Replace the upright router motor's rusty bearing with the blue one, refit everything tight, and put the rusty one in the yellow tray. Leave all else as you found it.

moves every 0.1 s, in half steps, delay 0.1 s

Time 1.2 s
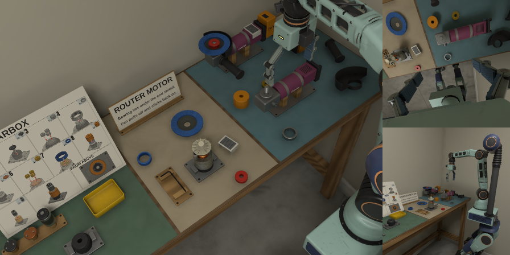C553 R548710452500600500580500560138e586639373

hold
B500502500
B500509500
B500517500
B501524500
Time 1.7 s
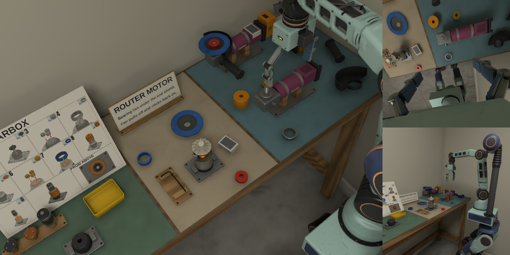C553 R547710451499600500580500560138e585639372

B501528500
B501531500
B500530500
B500526500
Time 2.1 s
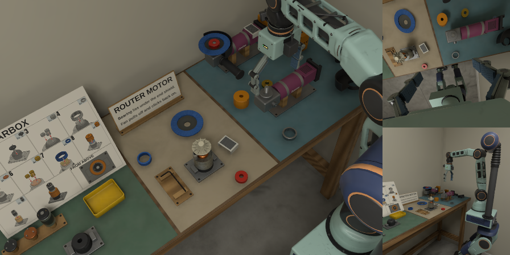C553 R536710444500600500580500560138e575639365

B501520500
B501513500
hold
hold
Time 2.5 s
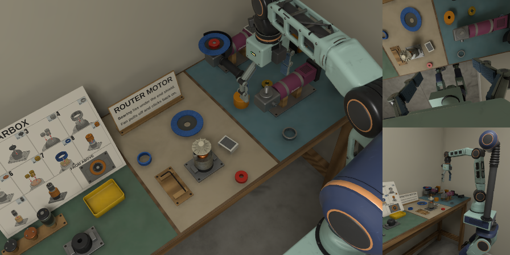C553 R530710439500600500580500560138e568639360

hold
hold
hold
hold
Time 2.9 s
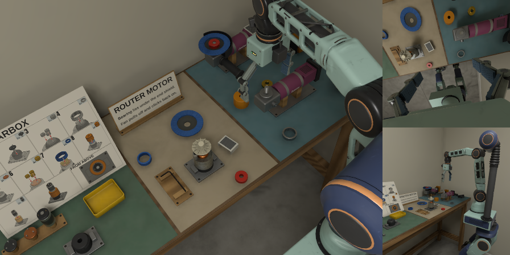C553 R530710440500600500580500560138e568639360

R500498500
R500490500e500490500
R500476500e500474500
R500462500e500462500
R500452500e500458500
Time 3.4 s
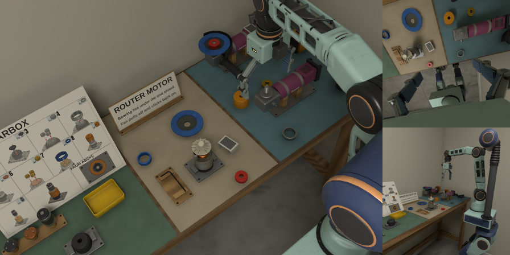C553 R530706440500600500580500560138e568636360

R500448500e500458500
R500452500e500458500
R500456500e500458500
R500460500e500458500
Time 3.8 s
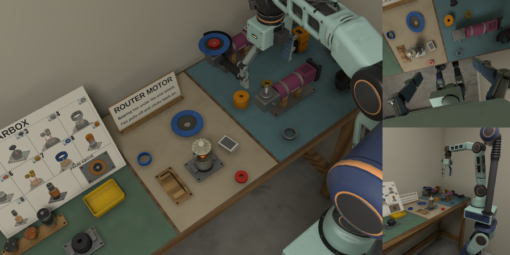C553 R530695440500600500580500560138e568627360

R500460500e500458500
R500462500e500458500
R500468500e500458500
R500482500e500468500
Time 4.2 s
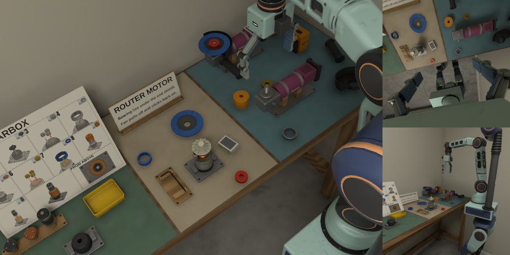C553 R530686440500600500580500560138e568618360

R500494500
hold
hold
hold
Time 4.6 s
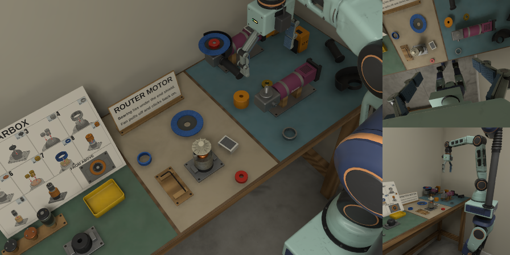C553 R530685440500600500580500560138e568614360

hold
R496502500
R480514502502494499500
R453540503502482496500
R422568498503472493500
R397596491503464493500e451512527
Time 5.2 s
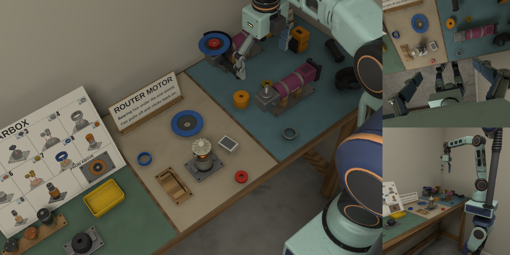C553 R526689440501600501577499564138e565614361

R384616478504456495500e447516532
R380630462502452499500e443520534
R384630446499450503500e445522533
R398622438496454505500e451522531
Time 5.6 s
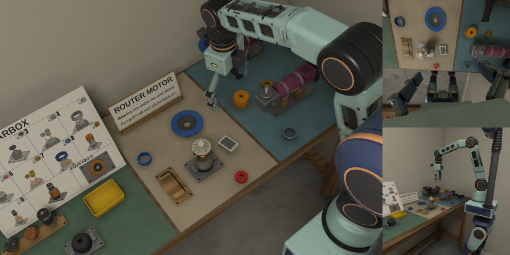C553 R505709436505600503557495582138e552618368

R419604434494462506500e461520528
R440580443495472508500e473516521
R463548461497482507500e486510511
R485518483e496504505
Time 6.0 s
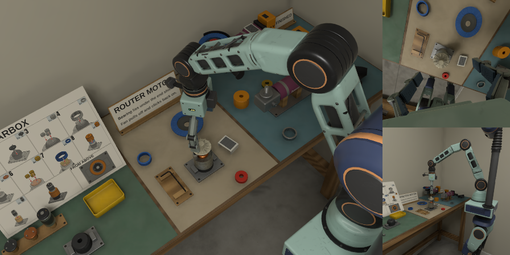C553 R483736422502600501527499596138e542623374

hold
hold
R500500500
R500500500500498500466
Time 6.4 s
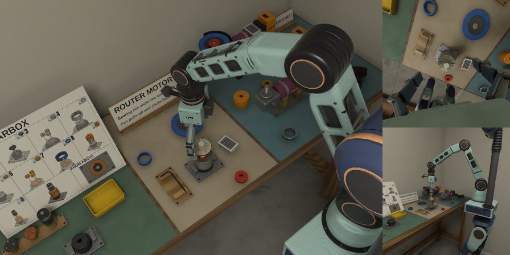C553 R481739420500600500523500597138e542623375

R502504499500476500500
R502506499500448500460
R503508501500434500460
R503510501500432500460
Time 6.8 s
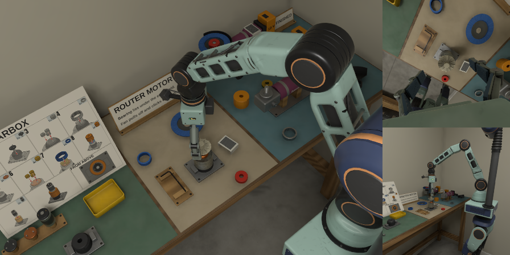C553 R481739419500600500504500600119e542623375

R502510499500432500460
R502508499500432500460
R503508501500430500460
R503508501500432500472
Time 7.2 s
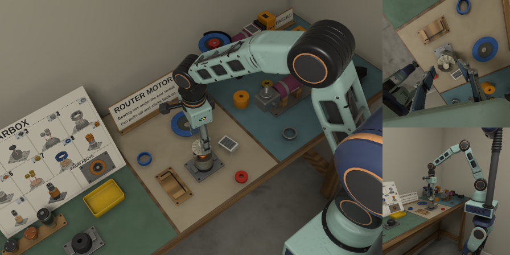C553 R482741419500600500460500592069e544624378

R500514500500454500500
R500522500500482500467
R500520500
hold
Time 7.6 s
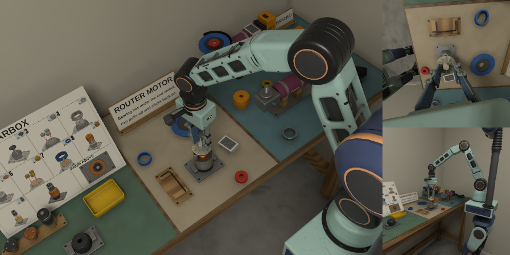C553 R482744419500600500427500568028e544625381

hold
hold
hold
hold
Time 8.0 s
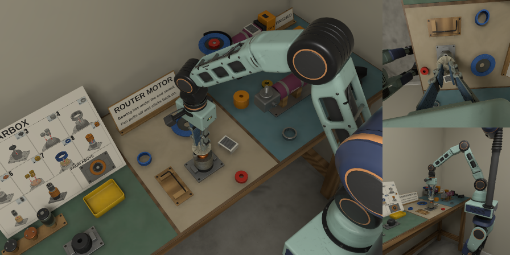C553 R482745419500600500427500568017e544625381

hold
R500494500
R500480500
R500466500
R500460500
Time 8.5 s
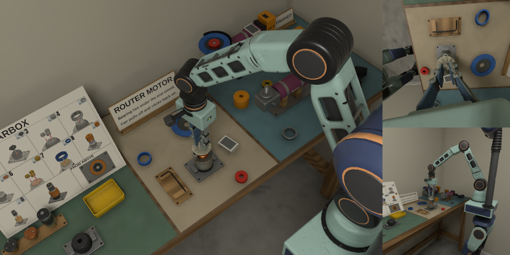C553 R482745419500600500427500568016e544625380

R500472500
R500482493499494498500
R508494455500462500500
R515512416500428500500
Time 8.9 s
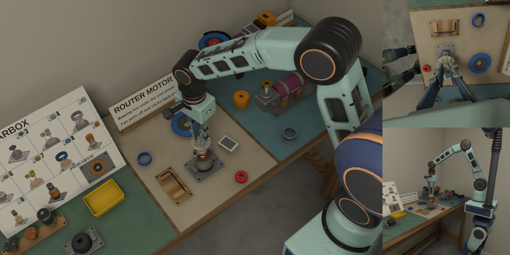C553 R482737419500600500427500568016e546623378

R518544405500412500500
R515576416499410498500
R511600440499408498500
R508606458498408501500
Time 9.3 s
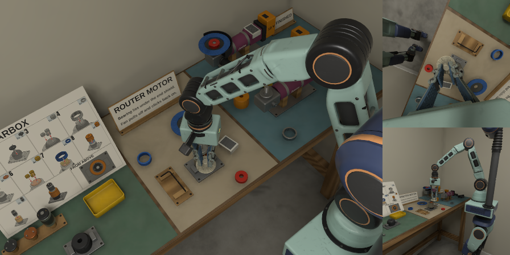C553 R485743403500600501402500522016e549621374

R505596476498410501500
R503580489498416501500
R500556496500450500500
R500534500500484500515
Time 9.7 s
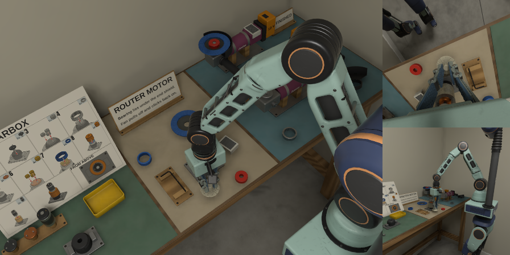C553 R486767395500600500414500448016e540628385

R500514500
hold
R500502500
R500502500500500500500
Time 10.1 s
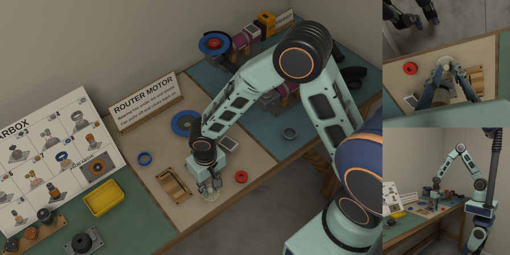C553 R486771395500600500418500442031e538630387

hold
hold
R500490500
R495472503498502501490
R466450520495502508492
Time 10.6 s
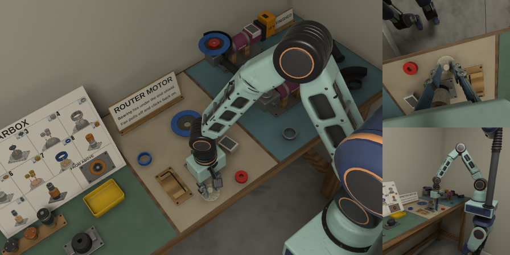C553 R486771394500600500419500442032e538630387

R433444540490500515485
R406464554485500518500
R398496559485500518490
R411524551486500520500e479556566
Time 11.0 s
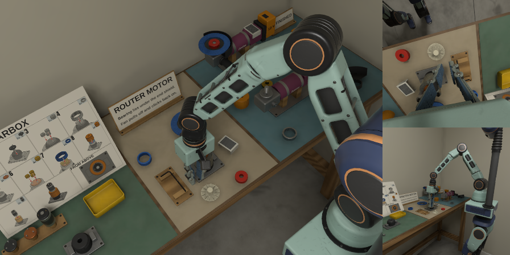C553 R474761402491599493419489443016e543631392

R437536535488502519500
R469526518494502513500
R490510506
hold
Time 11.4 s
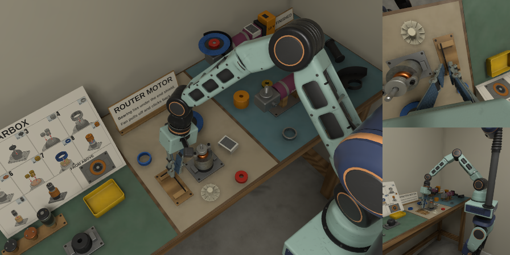C553 R460766410480597485421475445013e539641404

hold
hold
hold
R498514497
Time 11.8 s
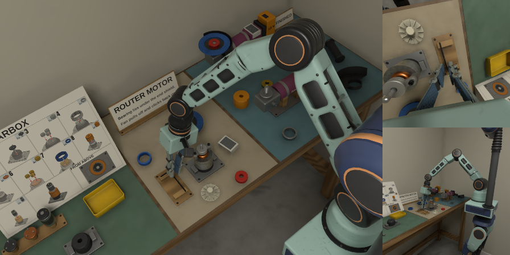C553 R459766410479597485421474445013e539641404

R497528495
R495532496
R496524498500500500487
R496512498
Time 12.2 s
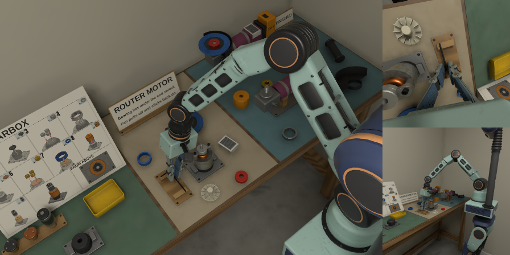C553 R459771409479597485421474445013e537644405

hold
hold
R500502500
hold
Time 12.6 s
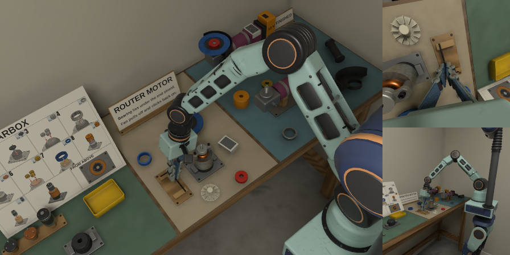C553 R458772409479597485421474445003e536645406

R500500500
R500486500
R502474499504500495500
R509474504522498466500e457490456
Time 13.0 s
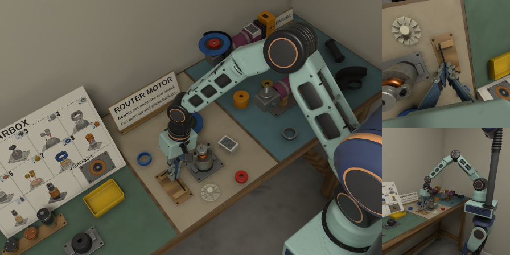C553 R458771409479597485421474445003e537644405

R516480507544498437500e407514434
R516480516559500419500
R519476517564502415500
R514482512554500431500
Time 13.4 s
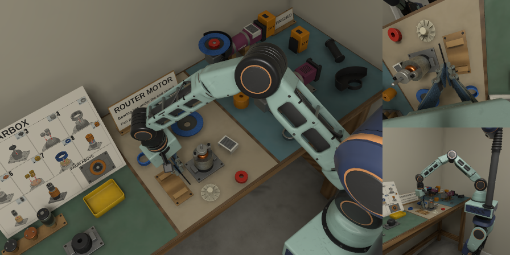C553 R462767410517598510420520443003e520647393

R508508505531500463500
R501522502
R495516499502500499500
R487504489
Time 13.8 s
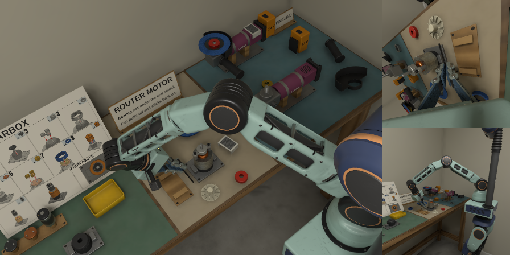C553 R464767412547582533433558453003e503660382

R481498483
R476496484
R473496481
R479488485493498509500
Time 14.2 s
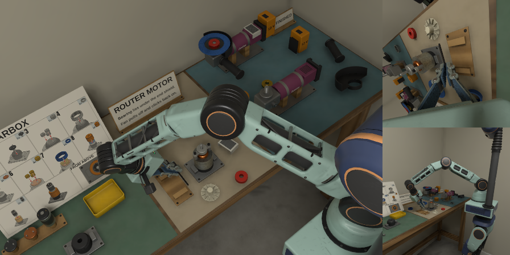C553 R459767409547582533433558453003e501663381

R494472494482498525500
R509446504479518538500
R516420504482558541500
R524408502488586538500
